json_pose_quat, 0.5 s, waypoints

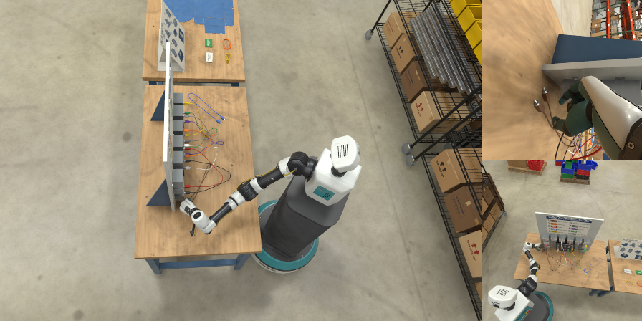R 361 -619 67, -61 -10 -79, 16 -99 0, 16, tips 15 25 124, 15 68 126, 7 44 74, -10 40 66, -21 39 59. Base. Camera 920 -248 1968, -45 -12 -88, -46 88 12
{"arm": {"position": [0.361, -0.619, 0.067], "rotation": [0.025, 0.942, 0.077, -0.325], "gripper": 0.016, "thumb": [0.015, 0.025, 0.124], "index": [0.015, 0.068, 0.126], "middle": [0.007, 0.044, 0.074], "ring": [-0.010, 0.040, 0.066], "little": [-0.021, 0.039, 0.059]}, "base": [0.000, 0.000, 0.000]}

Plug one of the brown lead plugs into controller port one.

{"arm": {"position": [0.355, -0.621, 0.015], "rotation": [0.027, 0.943, 0.072, -0.324], "ring": [-0.010, 0.041, 0.066]}}
